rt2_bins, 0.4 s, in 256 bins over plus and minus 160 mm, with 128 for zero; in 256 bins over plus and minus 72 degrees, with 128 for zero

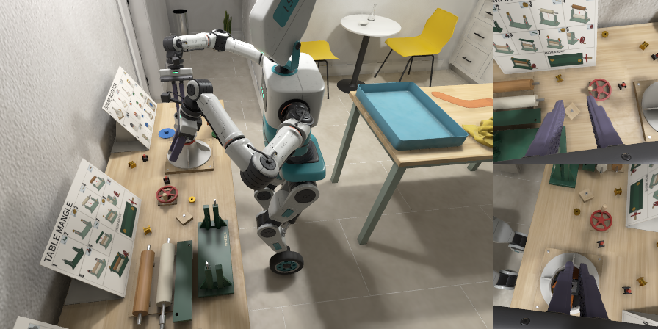R 495 -19 1078, -4 42 -91, 100 8 0, 11. L 480 300 1110, 44 6 -90, 13 -99 0, 38. Base. Camera 269 1071 1791, -4 -72 -69, -100 5 1

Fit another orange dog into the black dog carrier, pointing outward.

0 126 126 122 129 127 127 255 128 128 128 128 128 128 180 128 128 128
